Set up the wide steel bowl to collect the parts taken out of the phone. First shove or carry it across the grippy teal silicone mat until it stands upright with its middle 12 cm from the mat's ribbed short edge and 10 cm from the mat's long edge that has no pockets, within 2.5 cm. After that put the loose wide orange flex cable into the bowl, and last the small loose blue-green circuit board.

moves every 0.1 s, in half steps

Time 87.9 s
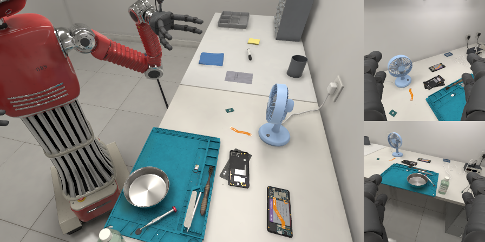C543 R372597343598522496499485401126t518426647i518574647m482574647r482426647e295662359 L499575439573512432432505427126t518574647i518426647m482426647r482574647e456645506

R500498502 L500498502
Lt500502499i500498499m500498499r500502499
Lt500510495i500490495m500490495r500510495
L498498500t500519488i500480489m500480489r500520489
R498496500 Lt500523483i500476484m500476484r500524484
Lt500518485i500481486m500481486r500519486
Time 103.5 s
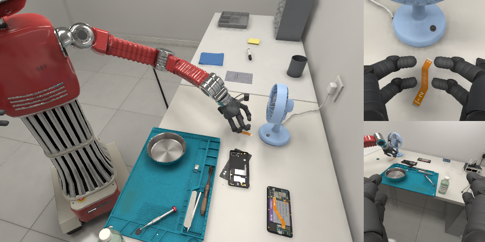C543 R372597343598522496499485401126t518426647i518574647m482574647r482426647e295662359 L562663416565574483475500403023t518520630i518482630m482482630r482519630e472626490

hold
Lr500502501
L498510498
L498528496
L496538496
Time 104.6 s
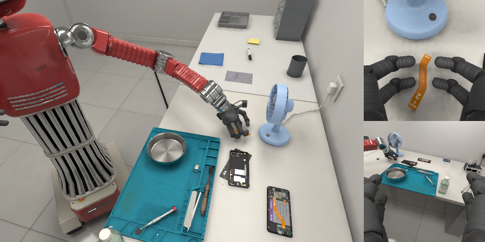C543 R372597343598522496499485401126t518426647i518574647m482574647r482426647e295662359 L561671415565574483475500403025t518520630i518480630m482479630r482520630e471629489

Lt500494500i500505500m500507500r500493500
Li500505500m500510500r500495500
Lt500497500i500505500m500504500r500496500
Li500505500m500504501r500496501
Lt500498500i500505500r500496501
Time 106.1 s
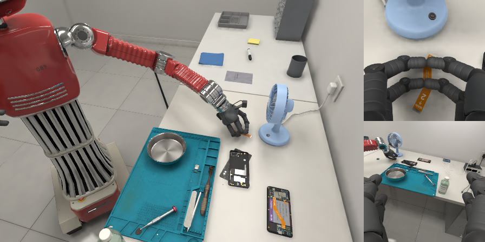C543 R372597343598522496499485401126t518426647i518574647m482574647r482426647e295662359 L561670415565574483475500403000t518510630i518494629m482492629r482508629e471629488

L496456500r500504502
L494440498
L488440497
L482446495
L484462495
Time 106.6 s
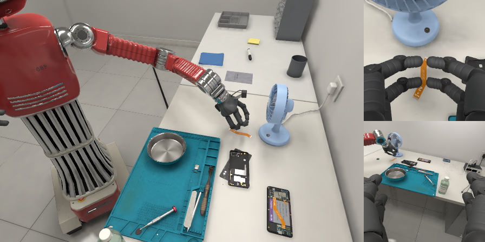C543 R372597343598522496499485401126t518426647i518574647m482574647r482426647e295662359 L558657413565574483475500403004t518510630i518490631m482489631r482511631e472625490

hold
L500494500
hold
hold
L504506504t500504501i500496500m500496500r500503500
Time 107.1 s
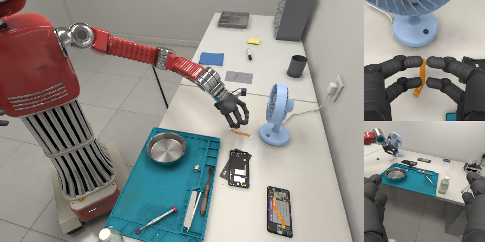C543 R372597343598522496499485401126t518426647i518574647m482574647r482426647e295662359 L558656413565574483475500403005t518510630i518490631m482489631r482511631e473625490

L512518507t500508501i500493500m500493500r500507500
L515524509t500510501i500490500m500490500r500510500
L512520507t500507500
L508512506
hold
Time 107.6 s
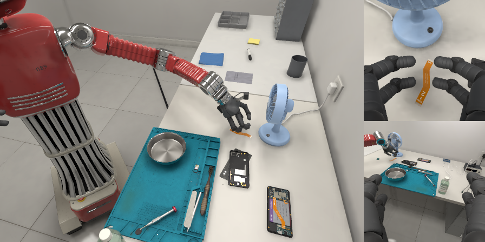C543 R372597343598522496499485401126t518426647i518574647m482574647r482426647e295662359 L561661415565574483475500403025t518521631i518480631m482479631r482521631e472626489

L500500502
hold
hold
L498506498
L496522492
L495534490502500500500
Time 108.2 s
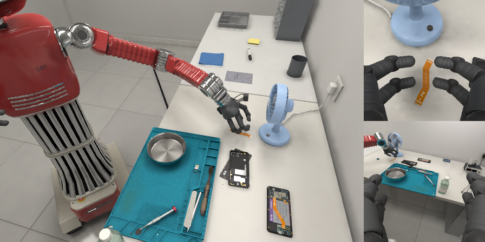C543 R372597343598522496499485401126t518426647i518574647m482574647r482426647e295662359 L560664414565574483475500403026t518521631i518479631m482479631r482521631e472627489

L496536492
L498528496
L498520500
L498512502
hold
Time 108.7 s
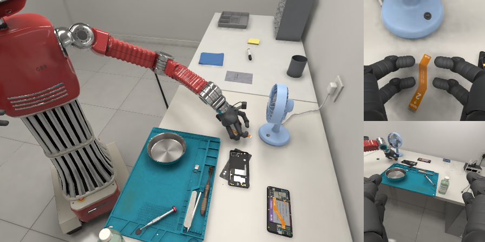C543 R372597343598522496499485401126t518426647i518574647m482574647r482426647e295662359 L560671413565574484475501403026t518521631i518479631m482479630r482521630e471630487

hold
Lt500499500
Lt500495500i500504500m500504501r500497501
Lt500494500i500507500m500507501r500493501
Li500505500m500510500r500490501
Lt500497500i500505500m500505500r500495500
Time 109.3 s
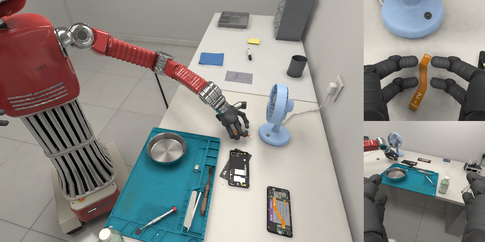C543 R372597343598522496499485401126t518426647i518574647m482574647r482426647e295662359 L560671413565574484475501403015t518515631i518484631m482485631r482516631e471630487

Lt500498500i500505500m500505500r500495500
Lt500498500
Lt500497500
Lt500500499i500502499m500502499r500498499
Lt500499498i500504497m500505497r500495497
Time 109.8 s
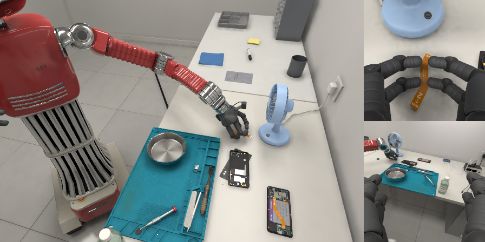C543 R372597343598522496499485401126t518426647i518574647m482574647r482426647e295662359 L560671413565574484475501403007t518512630i518489630m482488631r482512630e471630487

Lt500497497i500507496m500508496r500492496
L500492500t500497498m500508496r500492496
L500476500
L496456500
L490444499
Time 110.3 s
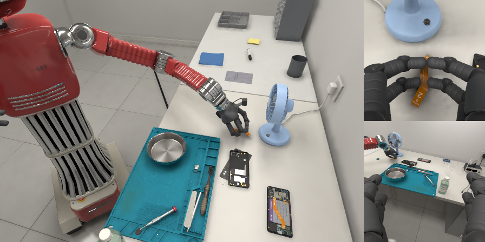C543 R372597343598522496499485401126t518426647i518574647m482574647r482426647e295662359 L559665413565574484475501403000t518510628i518495627m482488630r482512630e472628488

L486442497e504490502
L484444495
L484460495
L492480498
hold
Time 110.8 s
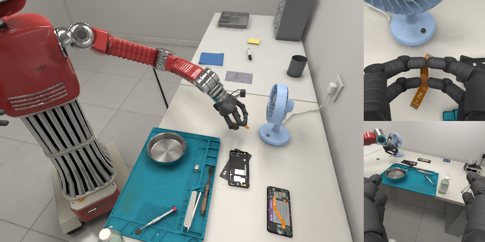C543 R372597343598522496499485401126t518426647i518574647m482574647r482426647e295662359 L556656412565574484475501403000t518510628i518495627m482488630r482512630e473625488

L500498500
hold
hold
L494496498
L469486490500504500500
L441474479500510502500
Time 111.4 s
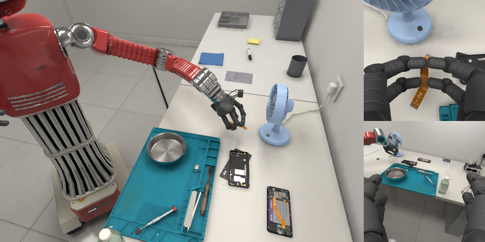C543 R372597342598522496499485401126t518426647i518574647m482574647r482426647e295662359 L552654410564575482473501404000t518510628i518495627m482488630r482512630e473625489

L418468472500514502500
L406470467500516502500
L400480463500516504500
L398486464502516504500
L398492464502514504500e496514494
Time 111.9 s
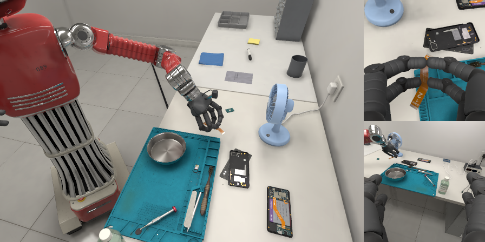C543 R372597343598522496499485401126t518426647i518574647m482574647r482426647e295662359 L526649400560576474459501409000t518510628i518495627m482488630r482512630e472624493

L396496462500516504500e495520486
L398498464500516504500e495522482
L398498464500516504500
L400498463500516504500
L398504462502516504500
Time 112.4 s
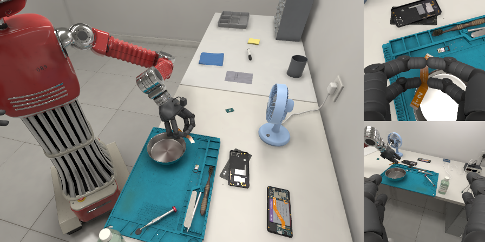C543 R372597343598522496499485401126t518426647i518574647m482574647r482426647e295662359 L498649390553578466446500416000t518510628i518495627m482488630r482512630e471630488

L408522465502514502500
L420542470500514502500
L449556483
L473562491
L492552498
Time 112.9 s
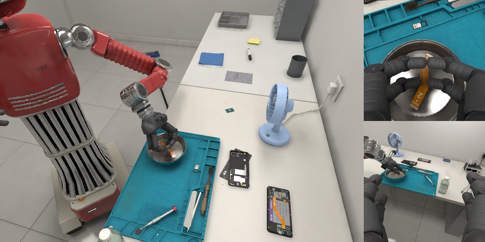C543 R372597343598522496499485401126t518426647i518574647m482574647r482426647e295662359 L483662384549578463440500420000t518510628i518495627m482488630r482512630e468637484

L498538500
L500516502
L500504502
hold
hold
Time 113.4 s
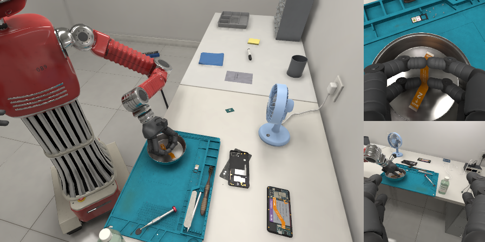C543 R372597343598522496499485401126t518426647i518574647m482574647r482426647e295662359 L483666384549578463440500420000t518510628i518495627m482488630r482512630e466639485

L500496500i500500499
L500494500t500504501i500495501m500503497r500497497
Lt500511503i500486503m500493499r500507499
Lt500515503i500480504m500487500r500513500
Lt500512502m500486501r500514501
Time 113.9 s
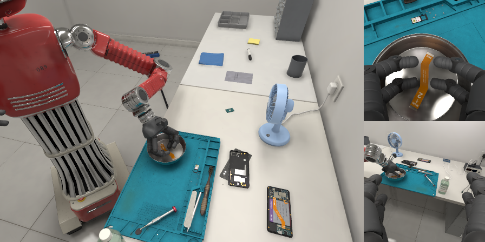C543 R372597343598522496499485401126t518426647i518574647m482574647r482426647e295662359 L484666384549579463440500420025t518522631i518481630m482480630r482520630e467639485

Lt500507501i500490501r500509501
hold
Lt500501500
Lt500500499
L498494502e496506496
L498474502500496500500
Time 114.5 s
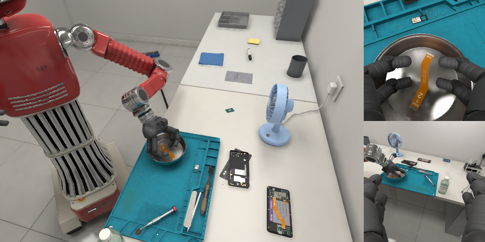C543 R372597343598522496499485401126t518426647i518574647m482574647r482426647e295662359 L483665384549578463440500420036t518527631i518474631m482474630r482526630e466639485

L500450502500490500500
L513426511500480498500e519472473
L525418527502474498500e533442484
L549436547500470500500e533430516
L568466566500470500500
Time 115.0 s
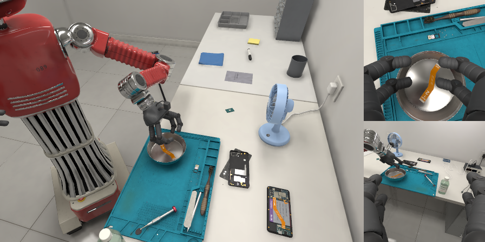C543 R372597342598522496499485401126t518426647i518574647m482574647r482426647e295662359 L489649389556578473456500410036t518526631i518474631m482474630r482526630e472629482

L578488576500472498500
L578500576500474498500
L578502578500474498500
L578502578500476498500
L578502576500476498500
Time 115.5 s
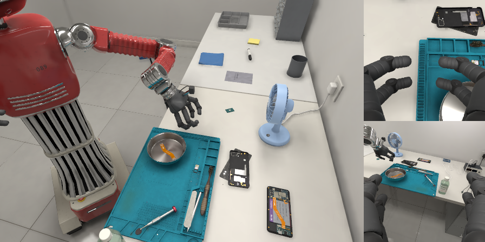C543 R372597343598522496499485401126t518426647i518574647m482574647r482426647e295662359 L511649410562577487479500402036t518526631i518474631m482474630r482526630e473618499

L580502578500474498500
L578502578500474500500
L578502578502474500500
L578502578502474498500
L578504576500476498500
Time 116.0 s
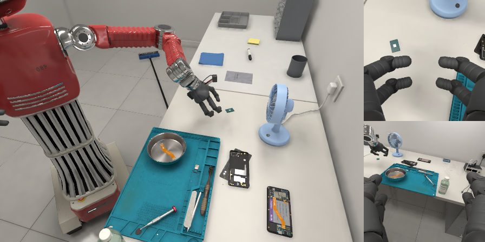C543 R372597343598522496499485401126t518426647i518574647m482574647r482426647e295662359 L533650432564577503504501400036t518526631i518474631m482474630r482526630e473606509

L578508576500476498500
L574516574500476498500
L564532565500476498500
L553544551500476498500
L538548536500480498500
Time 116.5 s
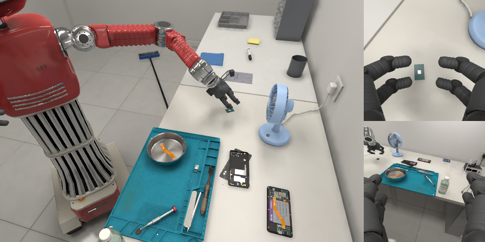C543 R372597343598522496499485401126t518426647i518574647m482574647r482426647e295662359 L552657450562576517526500403036t518526631i518474631m482474630r482526630e472605510

L525542523500486498500
L511524511502492498500
hold
hold
hold
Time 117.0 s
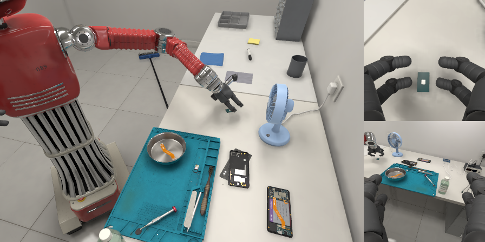C543 R372597343598522496499485401126t518426647i518574647m482574647r482426647e295662359 L555664453562576522533501405036t518526631i518474631m482474630r482526630e472610507

L500516500498500500500
L500534500
L500538500
L500526498
L500510498
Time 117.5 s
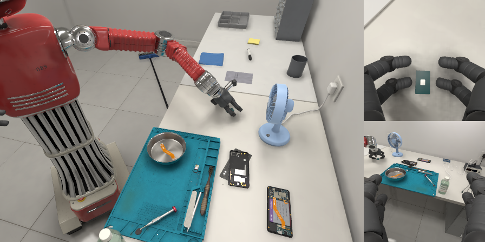C543 R372597343598522496499485401126t518426647i518574647m482574647r482426647e295662359 L555671453562576521533500405036t518526631i518474631m482474630r482526630e472614506

L498502500
hold
Lm500500501r500500501
Lt500498500i500502500m500501501r500499501
Lt500494500i500505500m500505501r500495501
Lt500491500i500508500m500508500r500492500
Lt500491500i500505500m500511500r500490500
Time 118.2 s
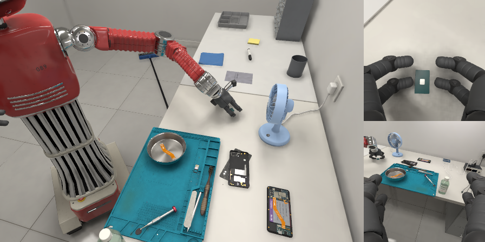C543 R372597343598522496499485401126t518426647i518574647m482574647r482426647e295662359 L555671453562576521533500405027t518521631i518478631m482477630r482522630e472614506

Lt500499500i500505500m500505500r500495500
Lt500501500i500505500m500505500r500496500
Lt500499500i500504500m500500501r500500501
hold
Lt500501500m500501500r500499500
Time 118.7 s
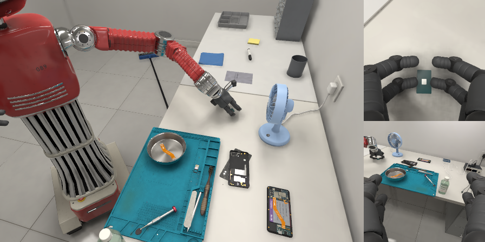C543 R372597343598522496499485401126t518426647i518574647m482574647r482426647e295662359 L555671453562576521533500405016t518517631i518485630m482483630r482517630e472614506

Lt500500498i500504498m500504498r500496498
L500500502t500498498i500507497m500507497r500493497
L500486502t500496497i500507496m500509496r500491496
L498468500
L496450496t500499499i500502499
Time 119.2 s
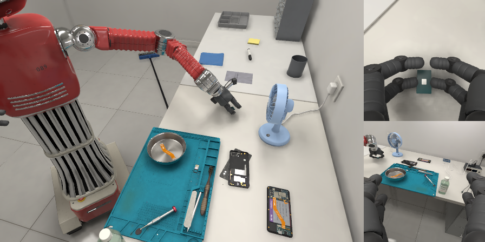C543 R372597343598522496499485401126t518426647i518574647m482574647r482426647e295662359 L555667452562576521533500405006t518514628i518492627m482483630r482517630e472612507

L492442492
L489442491t500500501
L485452489r500492496
L490468495t500501503i500493504m500502500r500498500
L496486498m500503500r500497500
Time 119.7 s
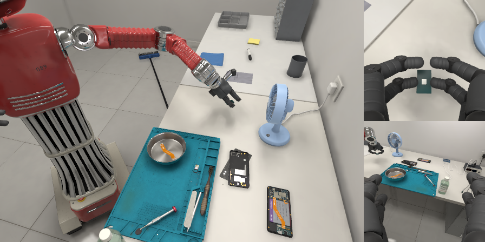C543 R372597343598522496499485401126t518426647i518574647m482574647r482426647e295662359 L552656450562576521533500405010t518515630i518489629m482483631r482517631e473608507

Lm500503500
Lr500496500
Lm500504499
Lr500496499
Lr500496498
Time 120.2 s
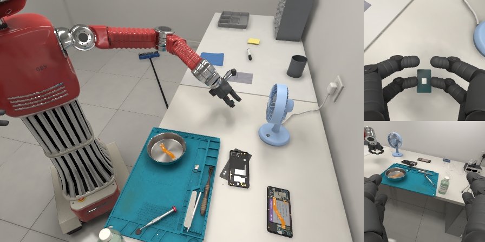C543 R372597343598522496499485401126t518426647i518574647m482574647r482426647e295662359 L552656450562576521533500405014t518515631i518486631m482483632r482517632e473608507

Lm500505498r500495497
L487490491500506500500
L466480470500516500500
L445470451500524500500m500506497r500494497
L433470440500530502500
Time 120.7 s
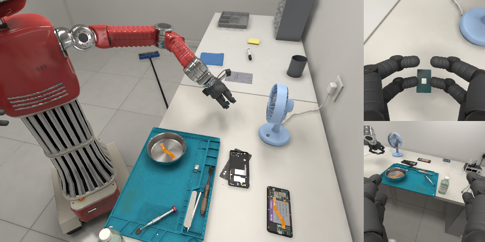C543 R372597343598522496499485401126t518426647i518574647m482574647r482426647e295662359 L544651442564576513520500402014t518515631i518486631m482483632r482517632e473605509

L426474434500532502500
L424482430500532502500m500507496r500493496
L426490430500530502500
L424494428500530502500
L426496432500528502500m500508496
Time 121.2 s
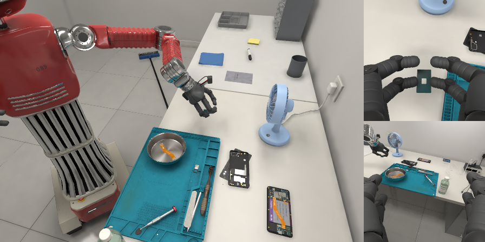C543 R372597343598522496499485401126t518426647i518574647m482574647r482426647e295662359 L524648423564577495491501400014t518515631i518486631m482483632r482517632e473608507

L422498430498530502500r500492495
L424498430500532502500m500508495
L424498430500532502500m500509495
L424498428500530502500r500491495
L426498430500530502500
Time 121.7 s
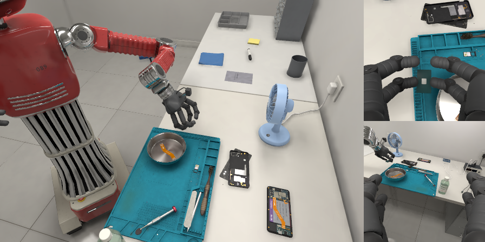C543 R372597343598522496499485401126t518426647i518574647m482574647r482426647e295662359 L504649403559577478464501407014t518515631i518486631m482483631r482517631e473618498

L424500428500532502500m500510495
L424504428500532502500m500510494r500490495
L432516436500528502500
L443534445500526502500m500511494
L460550464498518502500r500489494e485536485
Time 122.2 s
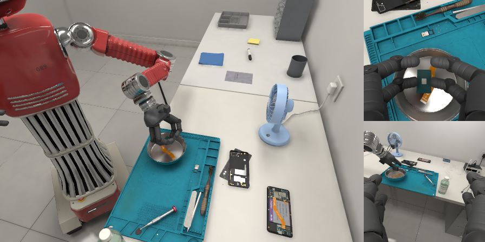C543 R372597342598522496499485401126t518426647i518574647m482574647r482426647e295662359 L486654386550579464441501419014t518515631i518486631m482483631r482517631e472628485

L477558481498508500500
L490556493m500512494
L498542498r500488494
L500524502
L498508502m500513493
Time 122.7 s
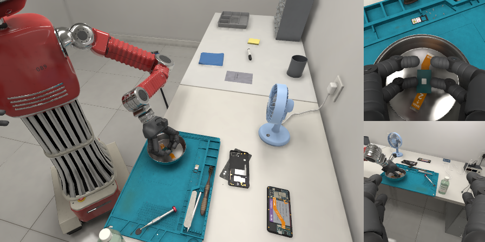C543 R372597343598522496499485401126t518426647i518574647m482574647r482426647e295662359 L484666384550578462439500420014t518515631i518486631m482483631r482517631e469634485

Lr500487493
hold
L500498502
L500496502t500504500i500495500m500510493r500491493
Lt500507500i500492500m500505494r500495494
L500494500t500510501i500489500m500501494r500499495
L500494500t500511500i500489500m500495496r500504496
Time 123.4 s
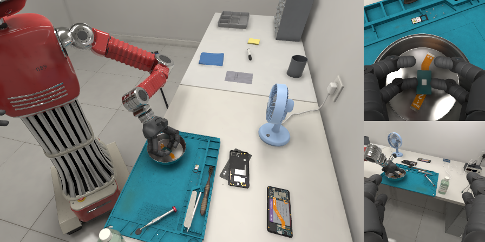C543 R372597343598522496499485401126t518426647i518574647m482574647r482426647e295662359 L484666384550578462439500420028t518522631i518479631m482483628r482518628e469634486

L500492502t500511501i500488501m500490499r500510499
L498490502t500511506i500488506m500484508r500516508
L498480500t500511510i500488510m500483513r500515512
L500462500t500509512i500490513m500483517r500516516
L500440502t500509509i500490510r500515512
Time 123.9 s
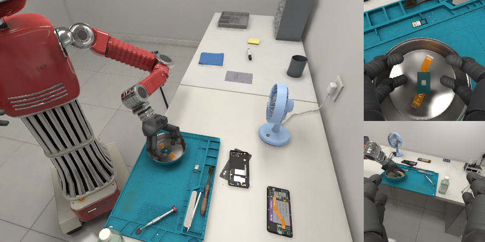C543 R372597343598522496499485401126t518426647i518574647m482574647r482426647e295662359 L484661384550578462439500420064t518540641i518460641m482462639r482536639e470632485

L498422504t500509505i500490506m500487507r500514508
L497414516t500510502i500489502m500488503r500512503
L494420540t500511501i500489501m500487501r500511501
L494430564t500513500i500488500m500488500r500511500
L490446581t500512500i500489500m500489500r500511500
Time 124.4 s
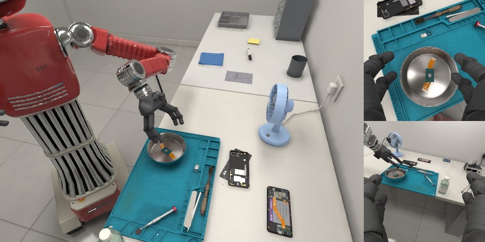C543 R372597343598522496499485401126t518426647i518574647m482574647r482426647e295662359 L483641392550578462439500420097t518556647i518443647m482443647r482556647e474622489

L489458583t500512500i500489500m500489500r500512500
L488462581t500510500i500489500m500489500r500512500
L490466571t500508501i500490500m500490500r500510500
L491472557t500506500r500506500
L494480540i500497500m500497500
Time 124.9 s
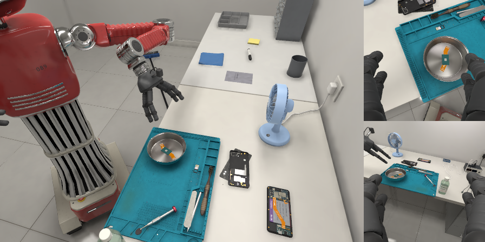C543 R372597343598522496499485401126t518426647i518574647m482574647r482426647e295662359 L480632411550578462439500420126t518572647i518427647m482427647r482574647e472596512

L497488520
hold
hold
hold
L498496502
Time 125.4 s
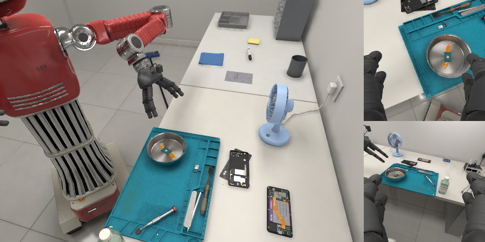C543 R372597343598522496499485401126t518426647i518574647m482574647r482426647e295662359 L480631413550578462439500420126t518574647i518426647m482426647r482574647e471588515

hold
hold
hold
hold
hold
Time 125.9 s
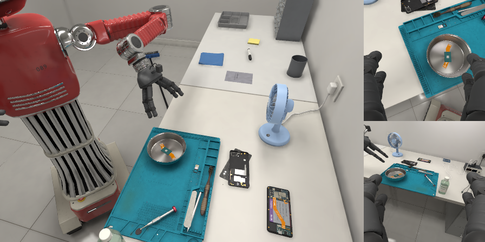C543 R372597343598522496499485401126t518426647i518574647m482574647r482426647e295662359 L480631414550578462439500420126t518574647i518426647m482426647r482574647e471588515

hold
hold
hold
hold
hold
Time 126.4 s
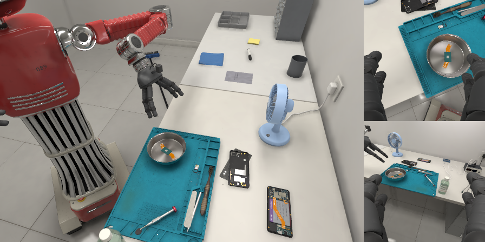C543 R372597343598522496499485401126t518426647i518574647m482574647r482426647e295662359 L480631414550578462439500420126t518574647i518426647m482426647r482574647e471588515

done
